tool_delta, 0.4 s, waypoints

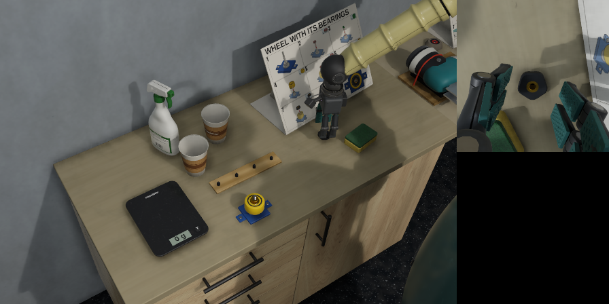R 309 1198 1182, 1 100 0, -8 0 100, 60. Base. Camera 1252, 0 75 67, 100 0 0

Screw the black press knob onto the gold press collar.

R499500518500500503497 B500500500
